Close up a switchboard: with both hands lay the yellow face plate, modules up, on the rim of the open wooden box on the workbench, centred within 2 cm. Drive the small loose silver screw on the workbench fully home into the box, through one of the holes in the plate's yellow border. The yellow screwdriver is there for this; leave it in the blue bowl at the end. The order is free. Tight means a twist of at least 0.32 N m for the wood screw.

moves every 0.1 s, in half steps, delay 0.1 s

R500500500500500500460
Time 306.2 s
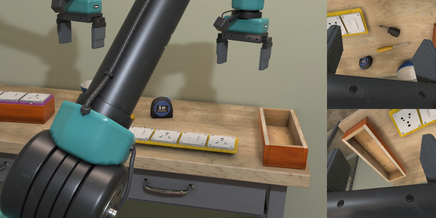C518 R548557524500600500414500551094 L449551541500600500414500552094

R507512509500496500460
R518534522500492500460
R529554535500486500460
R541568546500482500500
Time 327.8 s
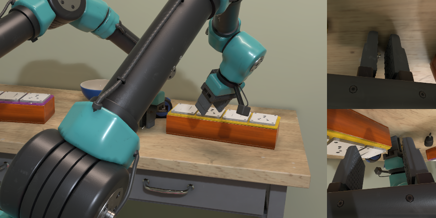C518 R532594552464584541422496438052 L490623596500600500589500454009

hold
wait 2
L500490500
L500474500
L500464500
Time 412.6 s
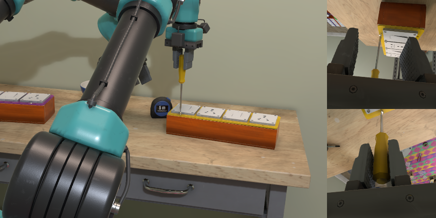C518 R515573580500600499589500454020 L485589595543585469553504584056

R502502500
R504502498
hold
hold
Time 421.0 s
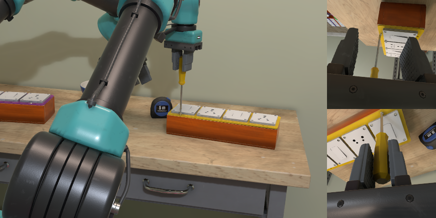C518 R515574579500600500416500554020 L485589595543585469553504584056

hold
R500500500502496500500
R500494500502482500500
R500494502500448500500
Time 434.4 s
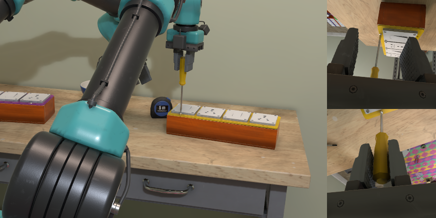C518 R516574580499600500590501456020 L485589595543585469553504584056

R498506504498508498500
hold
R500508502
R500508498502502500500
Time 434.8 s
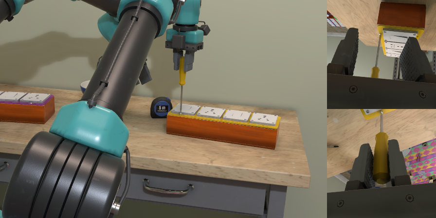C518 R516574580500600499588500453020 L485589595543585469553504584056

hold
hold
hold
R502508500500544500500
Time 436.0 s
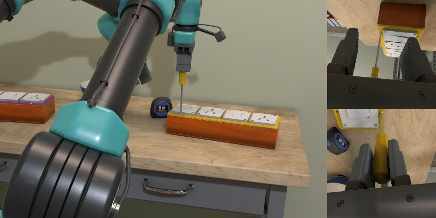C518 R516574579500600500477500403020 L485589595543585469553504584056

R500506498500606500500
R498506498500604500500
R498506498500604500500
R498506500500604500500
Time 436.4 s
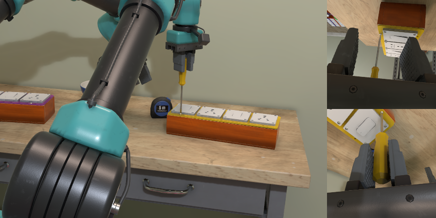C518 R516574579500600500416500446020 L485589595543585469553504584056

R498506500500604500500
R498506500500606500500
R498506500500604500500
R498506500500584500500
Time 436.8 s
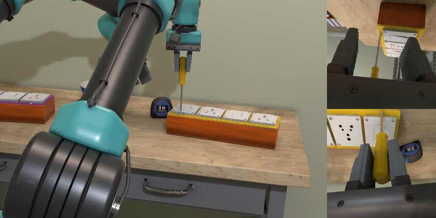C518 R515574579500600500402500520020 L485589595543585469553504584056

R498506500500546500500
R500506500
hold
hold
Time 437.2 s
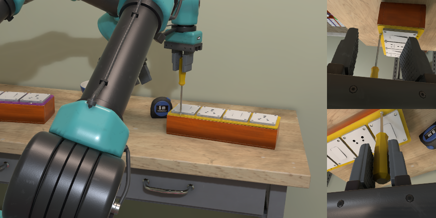C518 R515574579500600500416500555020 L485589595543585469553504584056

R500500500500496500500
R500494500500482500500
R500494500500448500500
R500496500500414500500
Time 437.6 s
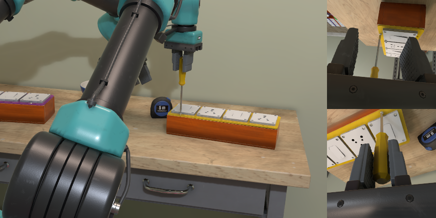C518 R515574579500600500413500550020 L485589595543585469553504584056

R502500502498398500500
R504500502498394500500
R502500500500394500500
R502498500500394500500
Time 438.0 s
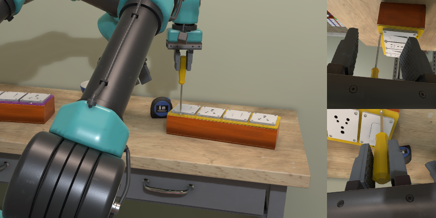C518 R515573579500600499402500480020 L485589595543585469553504584056

R502500502500394500500
R502500502500394500500
R500498502500396500500
R500500502500394500500
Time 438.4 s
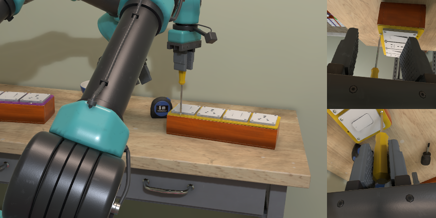C518 R516573579500600500446500416020 L485589595543585469553504584056

R500500502500394500500
R500500502500396500500
R500500502500396500500
R500500502500394500500
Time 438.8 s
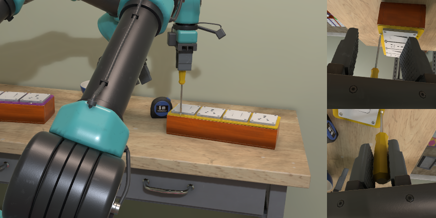C518 R516573580500600500523500403020 L485589595543585469553504584056

R498500502500392500500
R498500500500402500500
R498502500500438500500
R500504500
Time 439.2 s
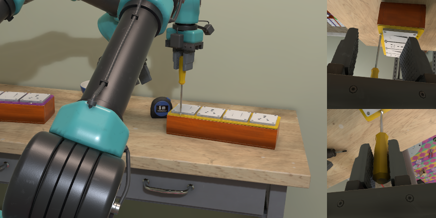C518 R516573580500600500585500447020 L485589595543585469553504584056

R502504500
R504502498500500500500
hold
hold
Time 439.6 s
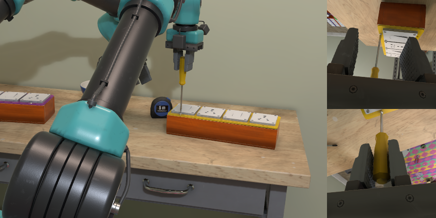C518 R516574580500600500590501456020 L485589595543585469553504584056

R502500500
hold
R500504502498504498500
R498506504498508498500
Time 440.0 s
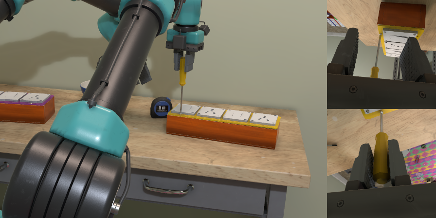C518 R516574580499600501590501456020 L485589595543585469553504584056

R498508500500506498500
hold
R500508500
hold
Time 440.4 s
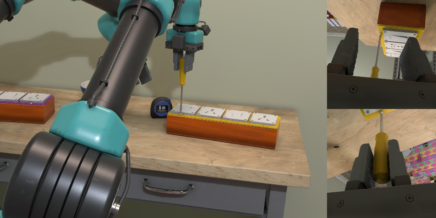C518 R516574580500600500588500452020 L485589595543585469553504584056

hold
R500508500500544498500
R500508500500590498500
R504508498500606500500
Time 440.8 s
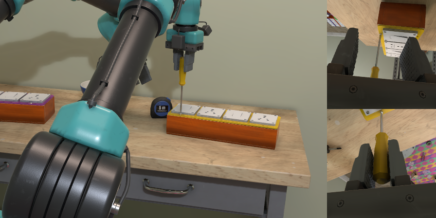C518 R516574580500600500581500441020 L485589595543585469553504584056

R502508498500608500500
R500508498500606498500
R500506498500606498500
R502506498500604500500
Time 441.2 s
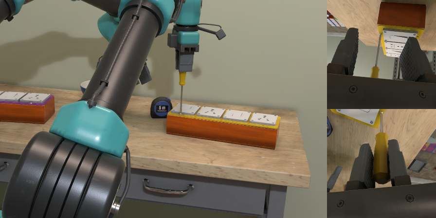C518 R516574579500600500516500401020 L485589595543585469553504584056

R500506498500606500500
R498506498500604498500
R498506498500604498500
R500506498500604500500
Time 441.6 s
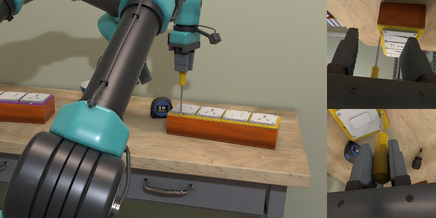C518 R516574579500600500442500418020 L485589595543585469553504584056

R498506498500604500500
R496506500500604498500
R496506500500604498500
R498506500500604500500
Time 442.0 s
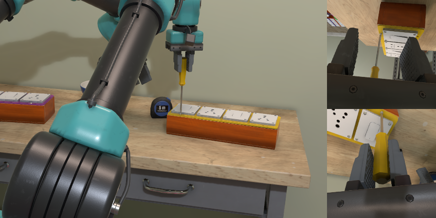C518 R516574579500600500402500482020 L485589595543585469553504584056

R498506502500604500500
R498506500500584500500
R500506500500546500500
hold
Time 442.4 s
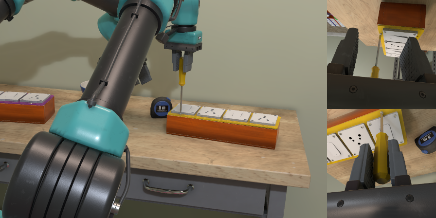C518 R515574579500600500413501550020 L485589595543585469553504584056

hold
hold
R500500500500496500500
R498494500500482500500
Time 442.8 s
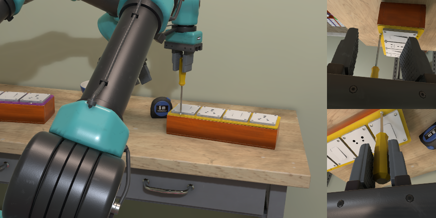C518 R515574579500600500416500555020 L485589595543585469553504584056

R500494500500448500500
R500496500500412500500
R502500498500398500500
R502500500500396500500
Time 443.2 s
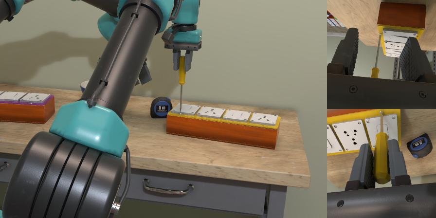C518 R515573579500600500402500519020 L485589595543585469553504584056

R504500500500394500500
R502500504498396500500
R502498502500394500500
R502500500500394500500
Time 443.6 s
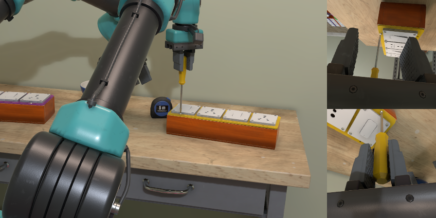C518 R516573579500600500417500444020 L485589595543585469553504584056

R502498502500394500500
R501502506498394500500
R500500502500394500500
R498500500500394500500
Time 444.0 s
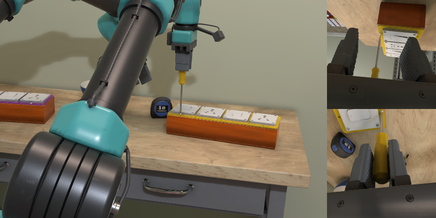C518 R516573580500600500484500401020 L485589595543585469553504584056

R498500502500394500500
R498500502500396500500
R500500500500394500500
R498500500500402500500
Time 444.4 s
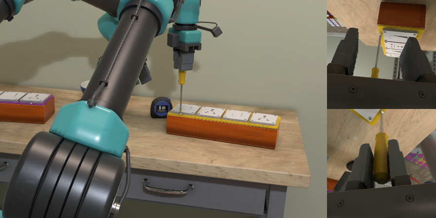C518 R516573580500600500560500420020 L485589595543585469553504584056

R498502500500440500500
R500504500500478500500
hold
R504502500
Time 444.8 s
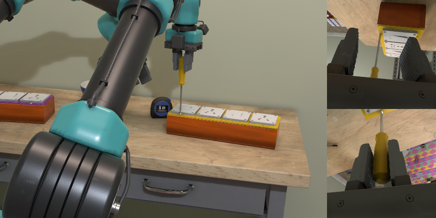C518 R515574580500600500590500456020 L485589595543585469553504584056

hold
R504502500
hold
R500502500
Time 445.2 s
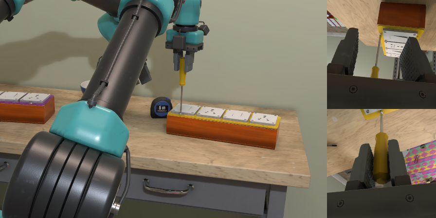C518 R516574580500600500590501456020 L485589595543585469553504584056

R498504500500504498500
R498506500500508498500
hold
hold
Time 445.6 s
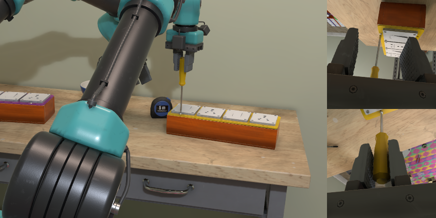C518 R516574580500600500588500453020 L485589595543585469553504584056

R502508500500546500500
R502508500500590500500
R502508498500606500500
R500508498500608498500
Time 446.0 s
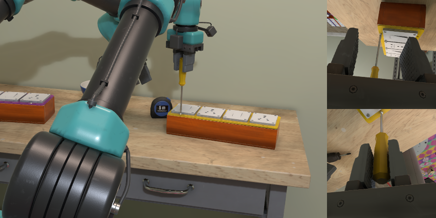C518 R516574580500600500568501427020 L485589595543585469553504584056

R502508498500608500500
R500508498500604500500
R500506498500606500500
R500506500498604500500
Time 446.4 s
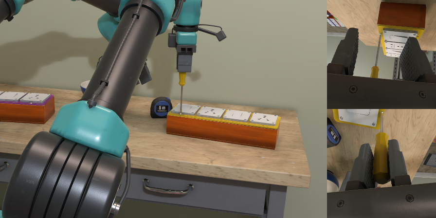C518 R516574579500600501496501400020 L485589595543585469553504584056

R500506498500604500500
R498506498500604498500
R496506498500604498500
R498506498500604500500
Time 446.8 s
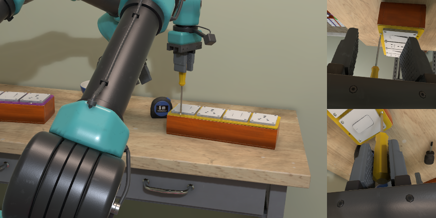C518 R516574579500600500428500431020 L485589595543585469553504584056

R498506500500604500500
R498506500500604500500
R498506500500604500500
R498506502500604500500
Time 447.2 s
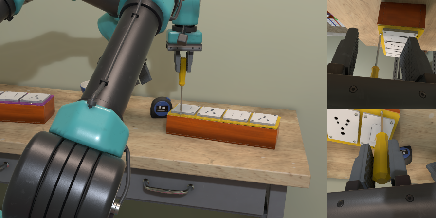C518 R515574579500600500400500500020 L485589595543585469553504584056

R498506500500586500500
R500506498502546500500
hold
R500506500
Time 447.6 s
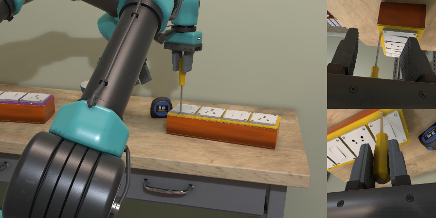C518 R515574579500600500416500554020 L485589595543585469553504584056

hold
R500504502498498500500
R500498502498492500500
R500494500500470500500
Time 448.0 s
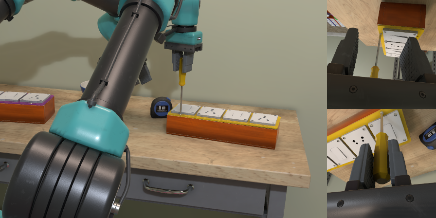C518 R515574579500600500416500554020 L485589595543585469553504584056

R500494500500432500500
R500498500500406500500
R502500500500396500500
R504498500500396500500
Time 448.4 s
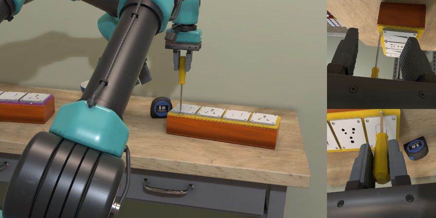C518 R515574579500600500401500512020 L485589595543585469553504584056

R502500500500396500500
R502500500500394500500
R502500502500394500500
R502500502500394500500
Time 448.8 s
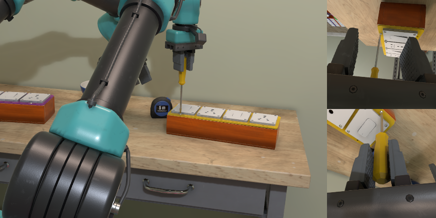C518 R516574579500600500422500437020 L485589595543585469553504584056

R500500502500394500500
R500498502500394500500
R500500504500396500500
R500500504500394500500
